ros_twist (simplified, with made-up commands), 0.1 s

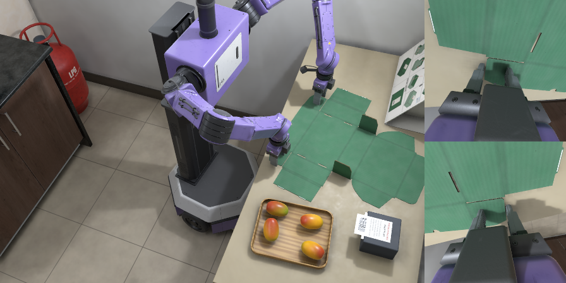R 403 -121 814, 1 6 -100, -5 -100 -6, 48. L 424 247 814, 0 -7 -100, -5 -100 7, 48. Base. Camera 786 -1059 2251, -36 49 -79, 86 51 -7

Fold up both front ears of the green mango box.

right_twist: {linear: {x: 0.000, y: 0.000, z: 0.000}, angular: {x: 0.00, y: 0.00, z: 0.00}}
right_gripper: {position: 0.046}
left_twist: {linear: {x: 0.000, y: 0.000, z: 0.000}, angular: {x: 0.00, y: 0.00, z: 0.00}}
left_gripper: {position: 0.046}
cmd_vel: {linear: {x: 0.000, y: 0.000}, angular: {z: 0.00}}
